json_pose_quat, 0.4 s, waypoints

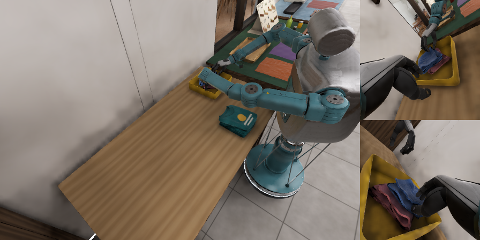R 580 -353 870, 45 24 -86, 76 40 51, 26, tips 15 26 124, 21 67 125, 4 68 125. L 623 -116 935, 4 -16 -99, -22 96 -17, 47, tips 15 -16 124, 21 -78 125, 4 -78 125. Base. Camera 493 878 1719, 21 -63 -75, -97 -25 -7
{"right": {"position": [0.580, -0.353, 0.870], "rotation": [0.138, 0.497, 0.826, 0.228], "gripper": 0.026, "thumb": [0.015, 0.026, 0.124], "index": [0.021, 0.067, 0.125], "middle": [0.004, 0.068, 0.125]}, "left": {"position": [0.623, -0.116, 0.935], "rotation": [0.012, -0.110, 0.990, -0.082], "gripper": 0.047, "thumb": [0.015, -0.016, 0.124], "index": [0.021, -0.078, 0.125], "middle": [0.004, -0.078, 0.125]}, "base": [0.000, 0.000, 0.000]}

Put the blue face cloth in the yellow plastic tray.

{"right": {"position": [0.589, -0.348, 0.868], "rotation": [0.140, 0.497, 0.826, 0.227], "index": [0.021, 0.066, 0.125]}, "left": {"position": [0.623, -0.116, 0.936], "thumb": [0.015, -0.017, 0.124], "middle": [0.004, -0.077, 0.125]}, "base": [0.000, 0.001, 0.000]}
